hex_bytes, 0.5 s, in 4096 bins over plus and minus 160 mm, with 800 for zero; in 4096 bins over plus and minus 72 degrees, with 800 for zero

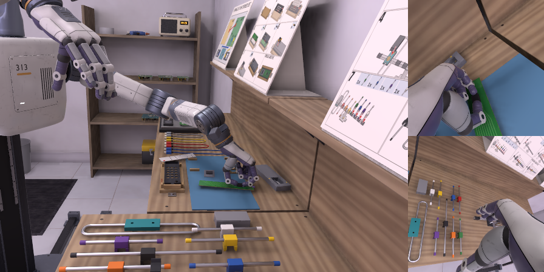R -211 95 589, 0 100 0, 93 0 -38, 96, tips 15 -12 123, 21 106 124, 4 106 125, -13 107 122, -28 104 102. L 126 423 904, -2 99 -14, -100 -1 4, 5, tips 17 -32 106, 18 -59 108, 6 -44 70, -10 -41 62, -21 -40 56. Base. Camera 1210, 1 28 96, 100 -5 0

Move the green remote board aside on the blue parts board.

8008008008008008000008008008008008008008008008008008008008008008008047FA829800800800E2080084981E7FC7B2806800800800800800800800800800800800800
